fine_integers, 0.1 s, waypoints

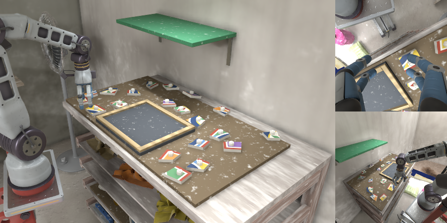R 592 152 109, 0 -1 -100, 24 97 -1, 79, tips 18 -52 147, 18 44 146, -18 44 146, -18 -44 146. Base. Camera 396 -1129 712, 37 80 -47, 91 -42 0
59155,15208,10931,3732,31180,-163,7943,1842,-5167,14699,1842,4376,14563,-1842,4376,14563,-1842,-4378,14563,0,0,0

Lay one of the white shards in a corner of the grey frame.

59442,17286,10431,5490,30899,-33,6228,1842,-4267,14499,1842,3276,13163,-1842,3276,13163,-1842,-3278,13163,-19,-4,-7
